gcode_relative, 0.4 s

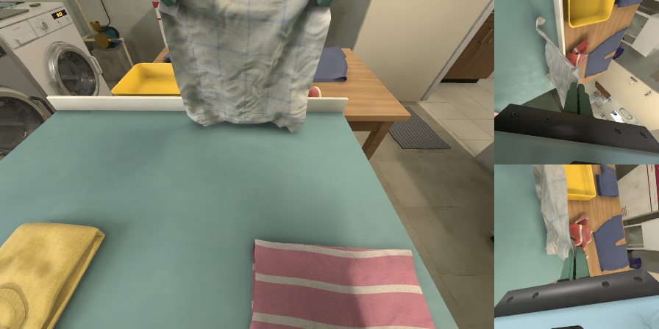R 666 -130 1091, 55 30 -78, 81 0 58, 2. L 666 131 1091, 51 -49 -70, 75 -15 65, 2. Base. Head 0 48. Camera 239 0 1148, 67 0 -74, 0 -100 0

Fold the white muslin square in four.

T1 G91 G1 X-40.5 Y0.1 Z-30.0 A-0.9 B2.3 C-0.6 S0.0
T2 G91 G1 X-40.3 Y-0.3 Z-29.6 A0.3 B3.1 C1.5 S0.0
